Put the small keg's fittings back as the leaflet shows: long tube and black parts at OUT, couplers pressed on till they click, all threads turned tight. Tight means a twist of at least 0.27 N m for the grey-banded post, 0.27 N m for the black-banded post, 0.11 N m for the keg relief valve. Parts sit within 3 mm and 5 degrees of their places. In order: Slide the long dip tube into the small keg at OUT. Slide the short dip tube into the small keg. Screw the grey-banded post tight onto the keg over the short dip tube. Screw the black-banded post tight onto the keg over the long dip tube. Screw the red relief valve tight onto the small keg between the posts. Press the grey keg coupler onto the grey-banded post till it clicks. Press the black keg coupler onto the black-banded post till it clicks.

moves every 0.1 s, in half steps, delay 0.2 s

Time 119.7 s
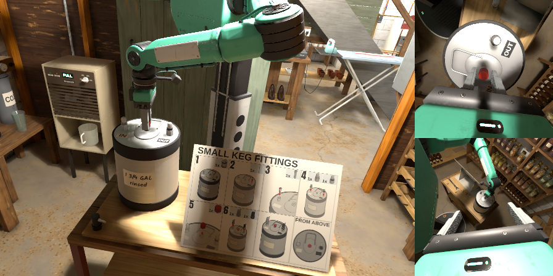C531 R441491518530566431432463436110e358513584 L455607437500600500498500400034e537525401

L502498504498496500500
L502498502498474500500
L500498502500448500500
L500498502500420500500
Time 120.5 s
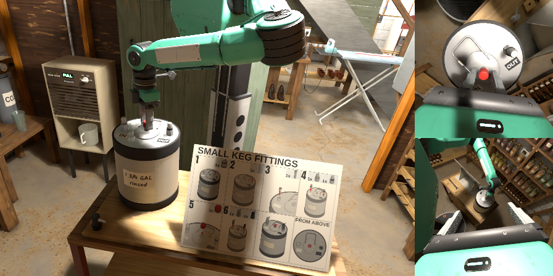C531 R441491518530566431432463436110e358513584 L455607437500600500560500420034e538528401

L500498502500390500500
L502498502500390500500
L502500502500390500500e502510502
L502500502500390500500
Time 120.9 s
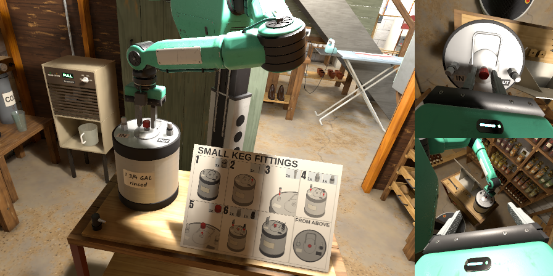C531 R441491518530566431432463436110e358513584 L455607437500600500600500491034e539531401

L500498502500390498500
L502498502500390498500
L500498502498390500500
L502498502498390500500
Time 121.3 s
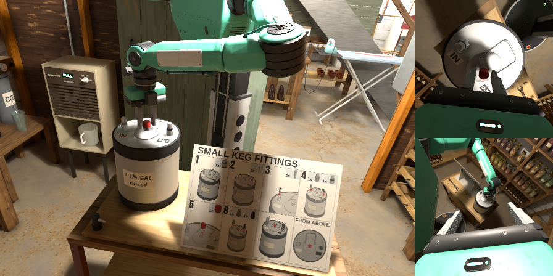C531 R441491518530566431432463436110e358513584 L455607437500600500573500568034e540534402

L502498502500390500500
L500498502500390500500e500514504
L502500502500390500500
L500498500500390500500
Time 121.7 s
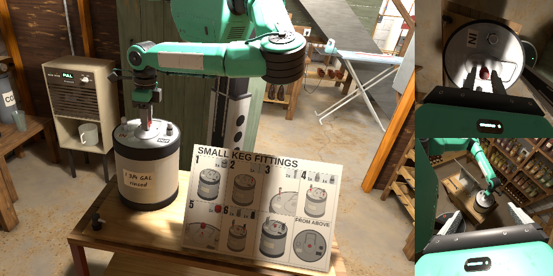C531 R441491518530566431432463436110e358513584 L455607437500600500499500600034e541538403

L502498502500390500500
L502498502500390498500
L502500502500390498500e499518506
L500500502500392500500
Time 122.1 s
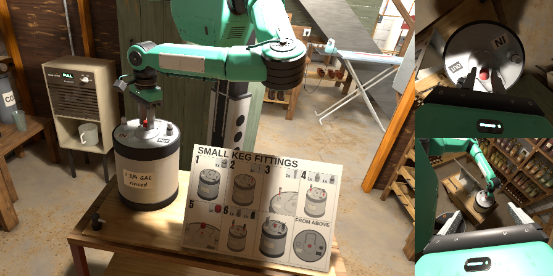C531 R441491518530566431432463436110e358513584 L455607437500600500425500566034e542542404

L500498502498390500500
L502498502500390498500
L502498502500394500500e499516506
L502500502500410500500
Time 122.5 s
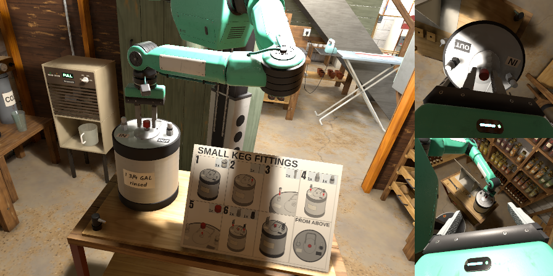C531 R441491518530566431432463436110e358513584 L455607437500600500401500489034e543546406

L500498502500432500500
L500498502500462500500
hold
hold
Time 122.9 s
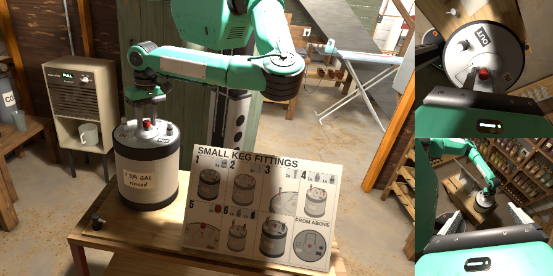C531 R441491518530566431432463436110e358513584 L455607437500600500424500434034e544550407

L502498502500500500466
hold
hold
hold
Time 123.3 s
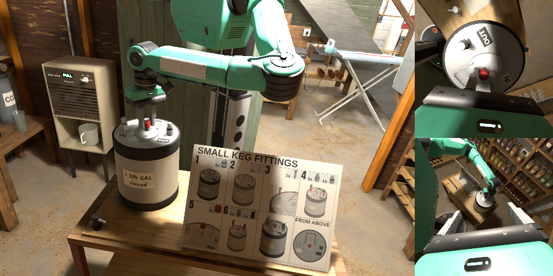C531 R441491518530566431432463436110e358513584 L455607437500600500426500433022e544550407

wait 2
L502498500500524500500
L502498500500550500500
L502498502498578500500
L502498502498600500500e491478491
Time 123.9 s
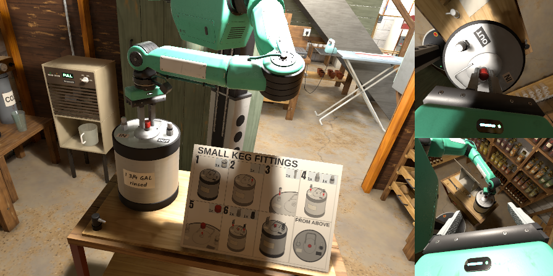C531 R441491518530566431432463436110e358513584 L455607437500600500418500443021e544550407

L502498502500608500500
L502498502500610500500
L502498502500610502500
L502498502500610502500e493478493
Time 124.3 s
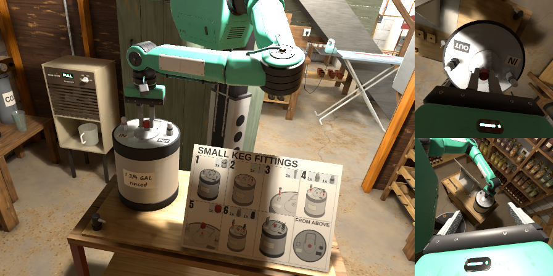C531 R441491518530566431432463436110e358513584 L455607437500600500401500513021e543546406

L502498502500610500500
L504498502500610502500
L504498502500610502500
L504498502500610500500
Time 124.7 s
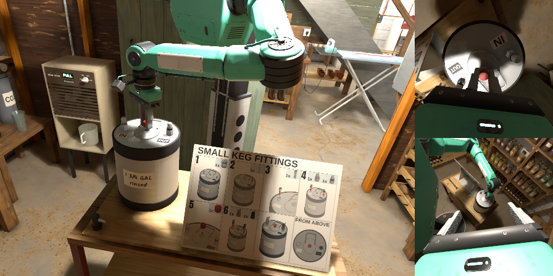C531 R441491518530566431432463436110e358513584 L455607437500600500443501582021e541541404

L504498502500612500500e491480495
L504498500500610500500
L504498500502610500500
L504498500502610500500e493480495
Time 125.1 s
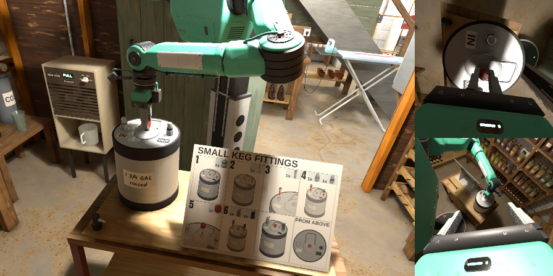C531 R441490518530566431432463436110e358513584 L454607437500600499523501597021e541538403

L504498500500610500500
L504498500500610500500
L504498500500610500500
L504498498500610500500
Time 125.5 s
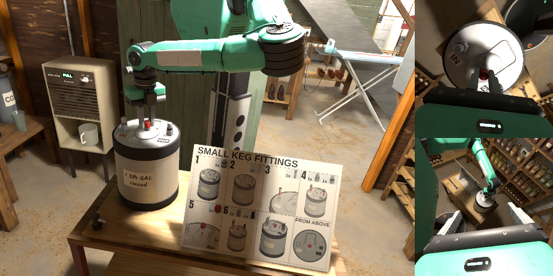C531 R440491518530566431432463436110e358513584 L455607437500600500588500548021e540534402

L502498498500610500500e491478495
L502498498500610500500
L502498498500610500500
L502498498500610502500
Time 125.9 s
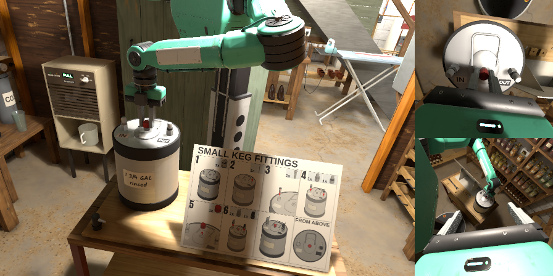C531 R441491518530566431432463436110e358513584 L455607437500600500595500467021e539530401

L502498500500610502500
L502498500500608502500e490484499
L500498500500588502500
L500498500500562502513
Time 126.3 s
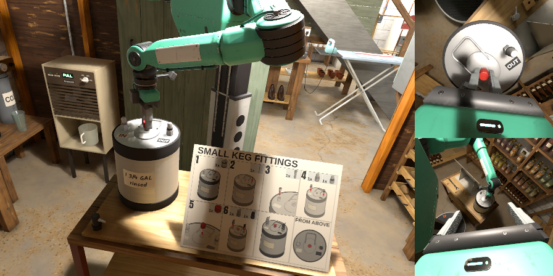C531 R441491518530566431432463436110e358513584 L455607437500600500540500408021e538527401

L500498500500532500500
L502498502500512500500
hold
L502498502500494502500
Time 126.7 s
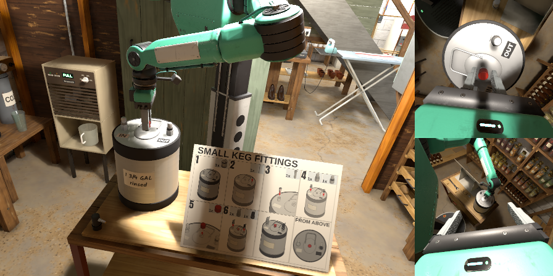C531 R441491518530566431432463436110e358513584 L455607437500600500502500400034e536525401

L500500502500472500500
L500500502500448500500
L500498502500420500500
L502498502500400500500e500510502
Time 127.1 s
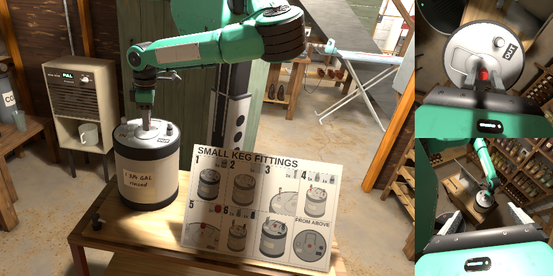C531 R441491518530566431432463436110e358513584 L455607437500600500515500401034e537526401

L502498502500392498500
L502498502500390500500
L502498502500390500500
L502498502500390500500
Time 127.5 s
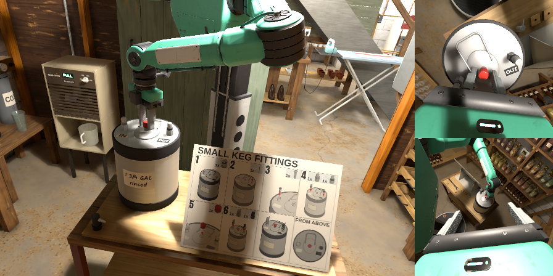C531 R441491518530566431432463436110e358513584 L455607437500600500579500438034e538528401

L500498502500390500500
L500500502500390500500e498510502
L502500502500390498500
L502498502500390498500
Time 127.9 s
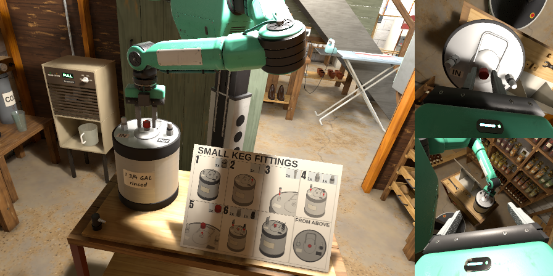C531 R441491518530566431432463436110e358513584 L455607437500600500599500516034e539532402

L502498502500390500500
L500498502498390500500
L502498502498388500500
L502498502500390500500
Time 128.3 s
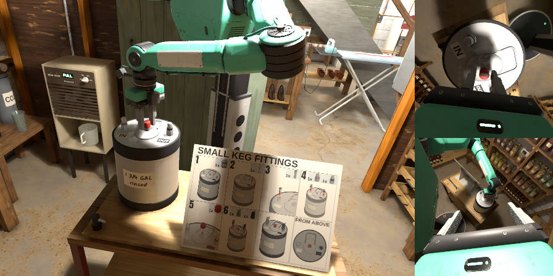C531 R441491518530566431432463436110e358513584 L455607437500600500554500584034e540535402

L500498502500390500500
L500500502500390500500e498514504
L502500502500390500500
L502498502500390500500
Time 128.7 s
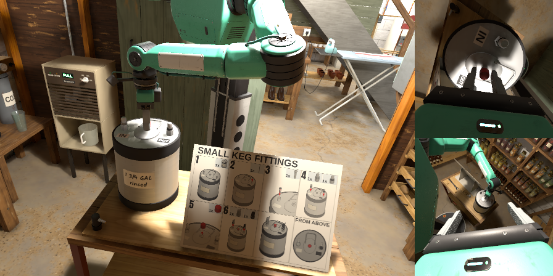C531 R441491518530566431432463436110e358513584 L455607437500600500474500596034e541540404

L502498502500390498500
L502498502500390498500
L500498502500390500500
L500498502500390500500e499516506
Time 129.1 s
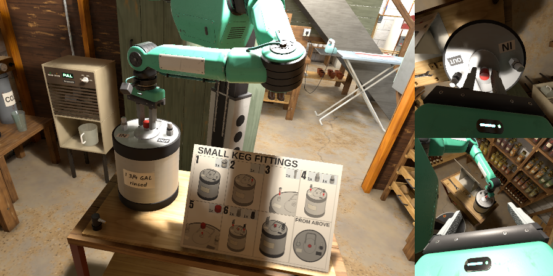C531 R441491518530566431432463436110e358513584 L455607437500600500411500545034e542543405

L500498502500390498500
L500498502500392498500
L502500502500410500500
L502500502498434500500
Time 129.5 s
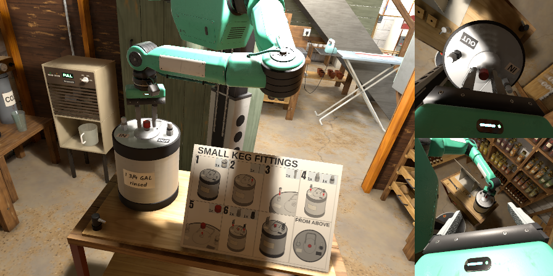C531 R441491518530566431432463436110e358513584 L455607437500600500407500464034e543547406

L502498502498464500500
L502498502500488500500
hold
L502498500500500500466
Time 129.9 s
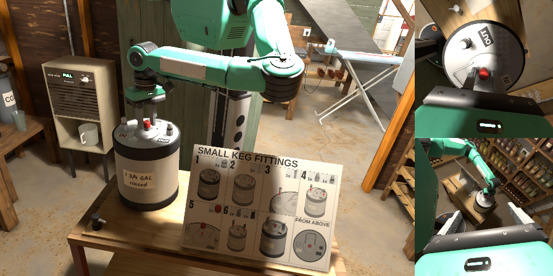C531 R441491518530566431432463436110e358513584 L455607437500600500429499430034e544551408

hold
hold
L500498502
hold
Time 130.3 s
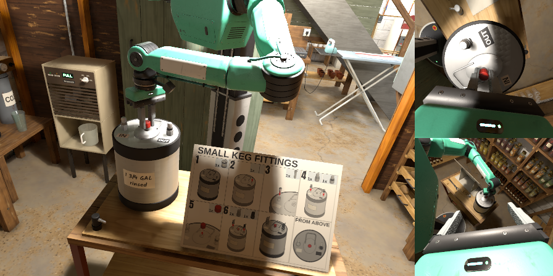C531 R441491518530566431432463436110e358513584 L455607437500600500429500429021e544551408

hold
L500498502500526500500
L500498502500554500500
L500498502500580500500e493480493
L500498502500600500500
L502498502500610502500
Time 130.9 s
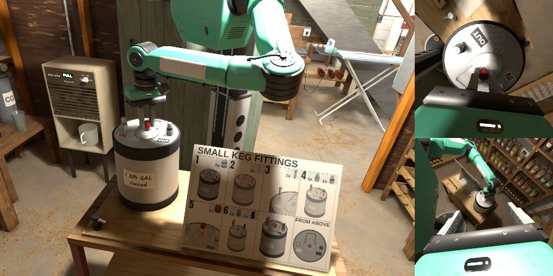C531 R441491518530566431432463436110e358513584 L455607437500600500413500451021e543550407

L502498502500610502500
L502498502500610500500e491478491
L502498502500610502500
L502498502500610502500
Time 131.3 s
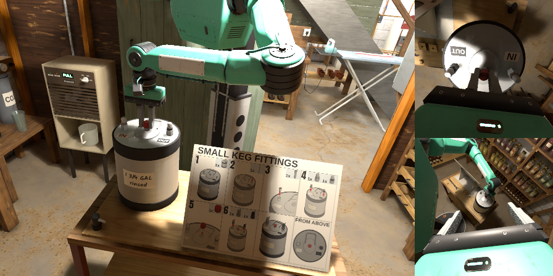C531 R440491518530566431432463436110e358513584 L455607437500600500405500530021e543545406

L504498502500610500500
L504498502500610502500e493478495
L504498502500610502500
L504498502500610500500
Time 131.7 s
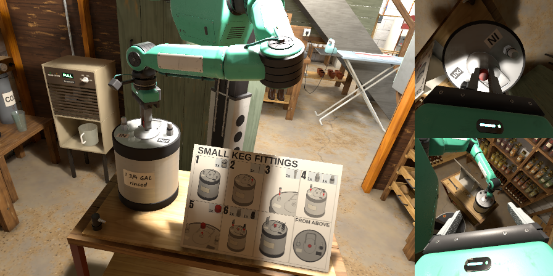C531 R440491518530566431432463436110e358513584 L454607437500600500459501591021e541541404

L504498502500610500500
L504498500502610500500
L504498500500610500500e493480495
L504498500500610500500
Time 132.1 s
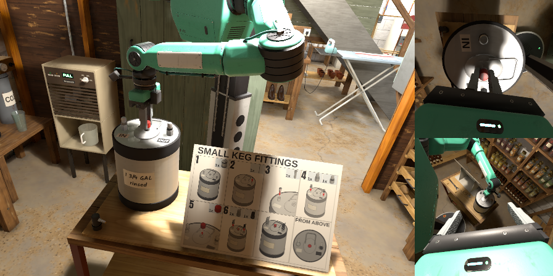C531 R440491518530566431432463436110e358513584 L454608437500600500540501592021e540537403

L504498498500610500500
L504498498500610500500
L504498498500610500500
L504498498500610500500e491478495
